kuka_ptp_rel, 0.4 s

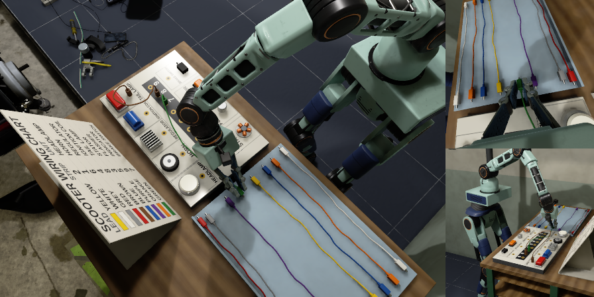R joints 3 56 -11 86 47 64 34, 546 46 48, -12 55 -82, 97 23 1, 14. Torso joints 402. Base. Camera 729 269 945, -21 -35 -91, -87 50 1

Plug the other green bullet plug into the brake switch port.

PTP_REL {A1 1.85, A2 -12.37, A3 -1.72, A4 6.58, A5 -3.60, A6 -1.31, A7 -11.41}
GRIP(0.0)
